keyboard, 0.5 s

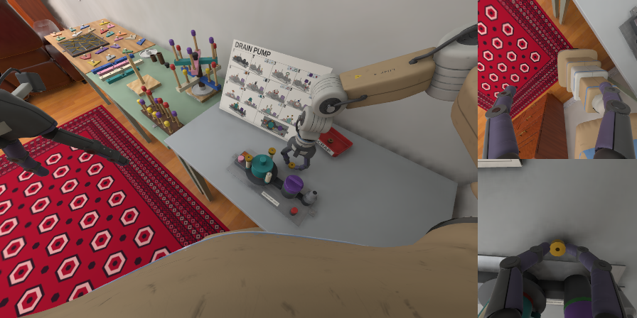R 196 540 315, 0 100 1, 78 1 -63, 21, tips 0 -18 146, 0 19 146. L -308 257 152, 0 100 0, 99 0 15, 126, tips 0 75 146, 0 -74 147. Base. Camera 564, -2 84 53, 100 2 0

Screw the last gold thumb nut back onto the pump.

R> a25 r87 s18 q28 x16 thumb 0 2 -1 index 0 -4 -2
